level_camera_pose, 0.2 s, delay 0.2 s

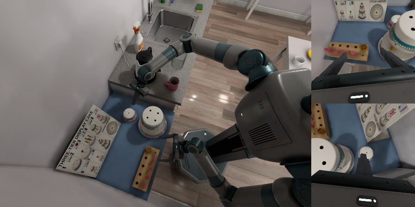R -134 986 460, -33 87 -37, -74 1 67, 0. L 58 1008 146, -65 76 5, 8 0 100, 128. Base. Camera 1196, 2 91 42, 100 -2 0
R466747365467587463426501567000 L515752286435576505508500600128 B500500500

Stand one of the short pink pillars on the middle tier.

R457747363472590466423500564000 L512757272435576495492500600128
